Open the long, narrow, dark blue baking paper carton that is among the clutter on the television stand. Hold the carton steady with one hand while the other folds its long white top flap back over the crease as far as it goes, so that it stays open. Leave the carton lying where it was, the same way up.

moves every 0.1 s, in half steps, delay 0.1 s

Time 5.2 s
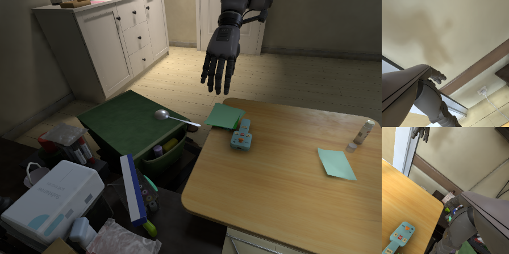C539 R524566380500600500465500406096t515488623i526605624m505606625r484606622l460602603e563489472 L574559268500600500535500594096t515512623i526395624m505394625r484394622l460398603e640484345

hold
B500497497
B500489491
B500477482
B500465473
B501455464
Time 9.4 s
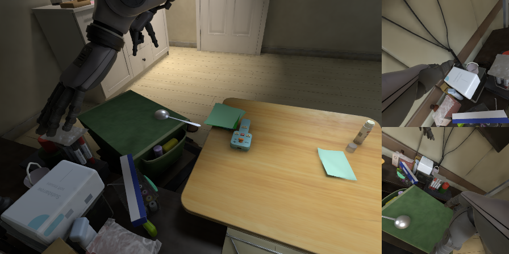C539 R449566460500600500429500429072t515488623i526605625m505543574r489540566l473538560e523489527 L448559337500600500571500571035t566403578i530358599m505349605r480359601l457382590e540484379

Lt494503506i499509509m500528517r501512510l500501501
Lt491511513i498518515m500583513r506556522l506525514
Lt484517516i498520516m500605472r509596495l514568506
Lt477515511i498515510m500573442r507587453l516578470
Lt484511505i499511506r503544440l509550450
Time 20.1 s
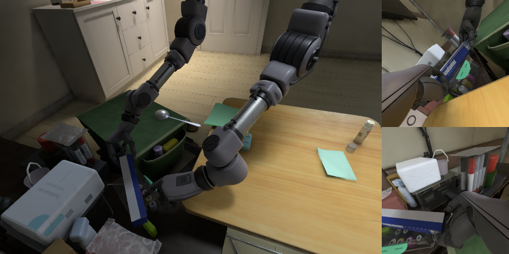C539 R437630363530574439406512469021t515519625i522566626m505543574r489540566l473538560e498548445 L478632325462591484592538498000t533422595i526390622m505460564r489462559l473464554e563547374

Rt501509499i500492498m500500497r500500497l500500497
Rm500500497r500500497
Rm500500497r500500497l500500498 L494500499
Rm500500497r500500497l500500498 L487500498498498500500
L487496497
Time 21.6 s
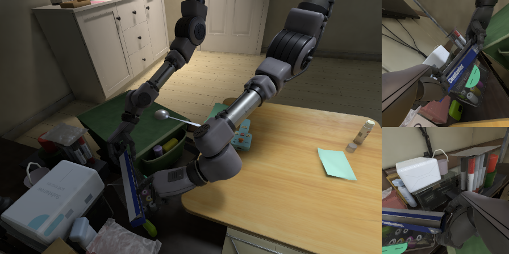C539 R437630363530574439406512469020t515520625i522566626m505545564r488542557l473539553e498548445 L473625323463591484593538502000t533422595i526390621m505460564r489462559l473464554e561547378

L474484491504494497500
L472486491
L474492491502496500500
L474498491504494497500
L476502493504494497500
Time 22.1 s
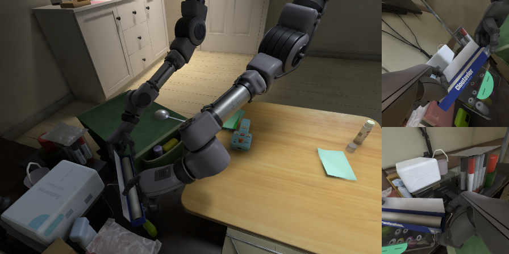C539 R437630363530574439406512469020t515520625i522566626m505545564r488542557l472539552e498548445 L466621321465592485593536507000t533422595i526390621m505460564r489462559l473464554e555544376

L480504494502494500500
L487508497504494499500
L489510498504494497500
L492508500502496498500
hold
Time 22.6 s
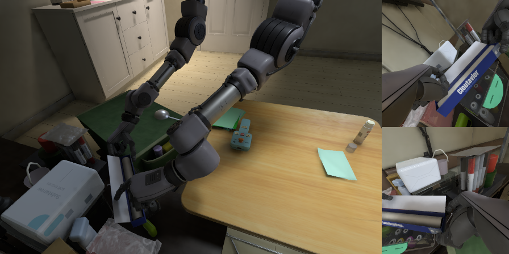C539 R438630363530574439406512469020t515520625i522566626m505545564r488542557l472539552e498548445 L462623320467594486593534514000t533422595i526390621m505460564r489462559l473464554e548538371

hold
hold
L498502500
L498504498
L498504498
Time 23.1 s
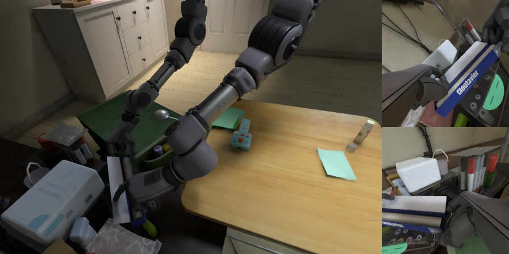C539 R438630363530574439406512469020t515520625i522566626m505545564r488542557l472539552e498548445 L461624320468594486593534514000t533422595i527390621m505460564r489462559l473464554e547537370

L500504498i500501501
L500504500
hold
hold
Rt500506499i500494499 L504496501i500502501
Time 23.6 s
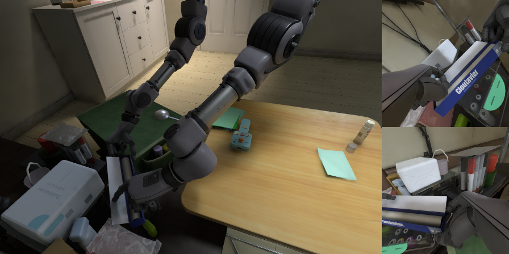C539 R437630363530574439406512469020t515520625i522566626m505545564r488542557l472539552e498548445 L460624320467593486593535514000t533422595i527389621m505460564r489462559l473464554e546535368

Rt500502500i500498500 L509488504
Rt500499500i500501500 L514480507
L520472506
Rt500499500 L529468504i500500499
R500500500t500499500i500501500 L540468506
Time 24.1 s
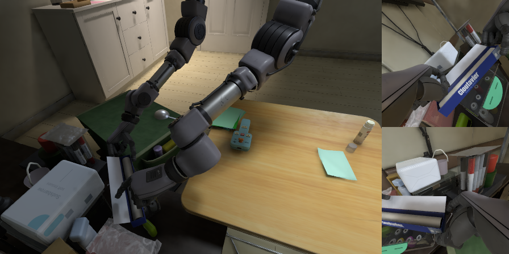C539 R437630363530574439406512469022t515519625i522568626m505545564r488542557l472539552e498548445 L463620321468594486593534514000t533422595i526390622m505460564r489462559l473464554e552542377

R499496504t500497500i500503500 L549470508
R498490511t501494500i501508500m500499503r500499503l500499502 L553474510i500499500
R495482517t500492500i501511500m500499506r500499505l500499504 L551476508
R492472522t500491500i501512500m500499507r500498506l500499505 L547480509
R493464534t500490500i501511500m500500506r500499505l500499505 L542482508
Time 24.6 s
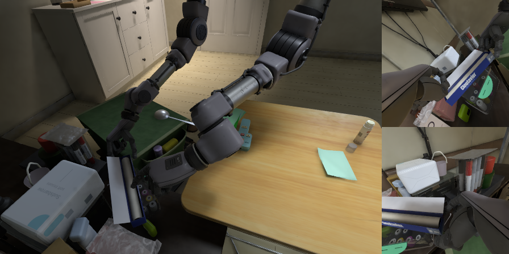C539 R437628365530574439406512469032t515513625i523576626m505544567r488541560l473539554e500549448 L476612323468594486593534514000t533422595i526390621m505460564r489462559l473464554e565550388

R494458542t500493500i501508500r500499504 L538486507
R495454548t500497500m500500502 L532490506
R495454546t500501500l500500501 L526492505
R493458538m500500501 L517494503
R494466530 L508496500
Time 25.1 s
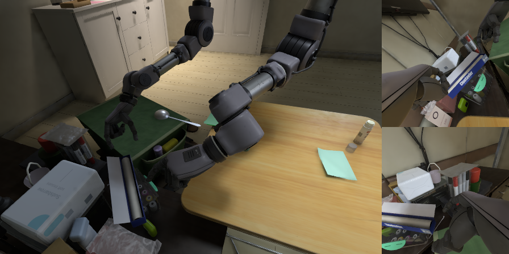C539 R436616376530574439406512469046t515504625i524587626m505543574r489540566l473538559e506554461 L486608324468594486593534514000t533422595i526390621m505460564r489462559l473464554e574553393

R497480517 L504500499
hold
hold
hold
hold
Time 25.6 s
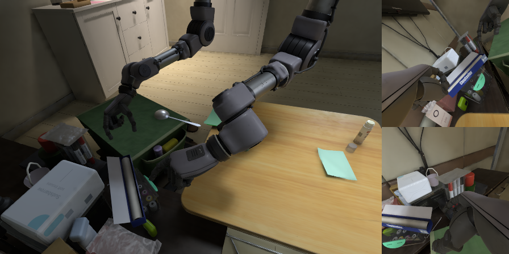C539 R435612381530574439406512469045t515505625i524587626m505543574r489540566l473538559e508554465 L487608324468594486593534514000t533422595i526390621m505460564r489462559l473464554e575553393

hold
hold
hold
hold
hold
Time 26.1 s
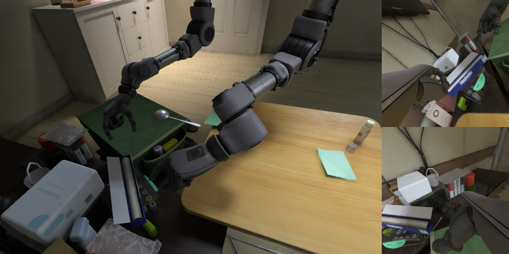C539 R435612381530574439406512469045t515505625i524587626m505543574r489540566l473538559e508554465 L487608324468594486593534514000t533422595i526390621m505460564r489462559l473464554e575553393

hold
hold
hold
hold
hold
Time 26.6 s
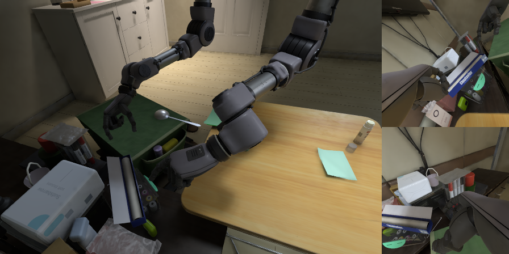C539 R435612381530574439406512469045t515505625i524587626m505543574r489540566l473538559e508554465 L487608324468594486593534514000t533422595i526390621m505460564r489462559l473464554e575553393

done
